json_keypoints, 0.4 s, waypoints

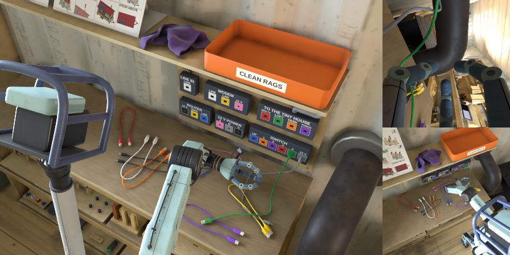R 564 -79 121, -2 -100 4, -68 4 74, 29, tips 0 -22 147, 19 11 146, -19 11 146. Base. Camera -353 -337 1298, 61 37 -70, 51 -86 0
{"arm": {"points": [566.4, 41.0, 115.8, 580.3, -80.0, 102.9, 547.5, -77.8, 138.6], "thumb": [0.0, -22.5, 146.8], "index": [19.0, 11.3, 146.5], "middle": [-19.5, 10.8, 146.3]}, "base": [0.0, 0.0, 0.000]}

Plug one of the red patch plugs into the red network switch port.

{"arm": {"points": [586.7, 47.1, 134.8, 568.8, -68.4, 98.1, 529.9, -61.0, 126.1], "thumb": [0.0, -22.9, 146.7], "index": [19.6, 11.4, 146.4], "middle": [-19.4, 10.7, 146.3]}, "base": [0.2, 0.0, 0.000]}
